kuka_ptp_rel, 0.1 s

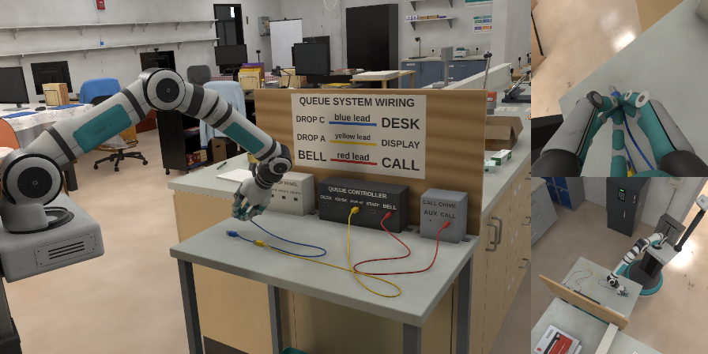R joints 2 58 73 39 71 47, 657 132 924, -21 61 -77, 26 -72 -64, 7, tips 0 -10 145, 12 -4 146, 9 9 145, -9 9 145, -12 -4 146. Torso joints 736. Base. Camera -87 -1171 1467, 52 81 -28, 82 -56 -7

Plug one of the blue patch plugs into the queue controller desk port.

PTP_REL {A1 0.51, A2 -0.77, A3 0.25, A4 0.16, A5 -0.74, A6 0.03}
GRIP(0.0)
